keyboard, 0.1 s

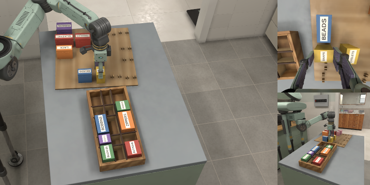R -80 1186 1120, 0 100 0, -14 0 99, 53. Base. Camera 2136, 6 76 64, 100 -8 0

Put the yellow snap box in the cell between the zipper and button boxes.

> r4 x10
